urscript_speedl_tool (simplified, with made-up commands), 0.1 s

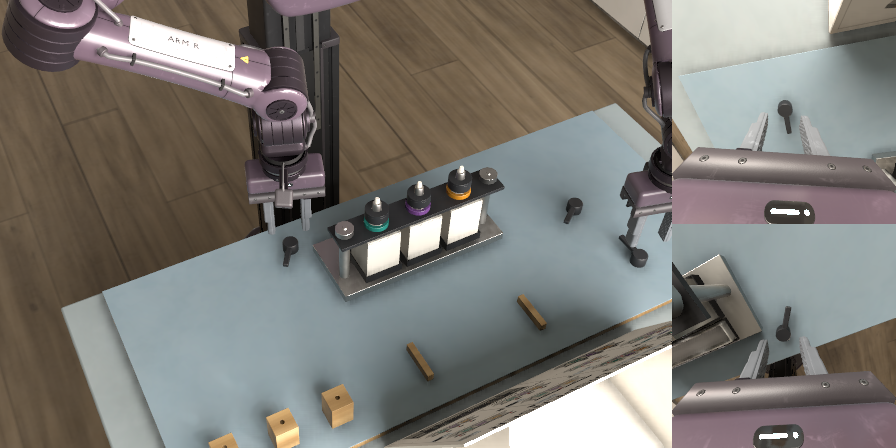R -79 1007 906, 0 100 0, -99 0 -14, 41. L 464 1006 879, 0 100 0, -98 0 -21, 42. Base. Camera 1933, 0 74 67, 100 1 0

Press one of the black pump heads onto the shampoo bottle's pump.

right: speedl(in_tool([0.000, 0.000, 0.000, 0.00, 0.00, 0.00]), a=5)
right: rq_move(160)
left: speedl(in_tool([0.000, 0.000, 0.000, 0.00, 0.00, 0.00]), a=5)
left: rq_move(157)
set_base([0.000, 0.000, 0.00])
